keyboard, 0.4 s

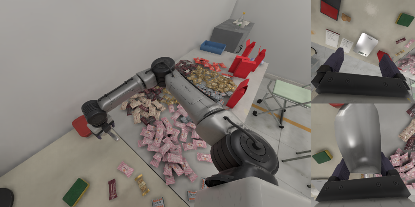R -260 523 279, -12 99 9, 59 0 81, 72. L -407 357 -259, 0 100 0, 40 0 91, 94. Base. Head -66 49. Camera 719, 0 75 66, 100 0 0

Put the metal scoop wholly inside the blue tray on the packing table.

R> x10 B -35 -112 -0.2
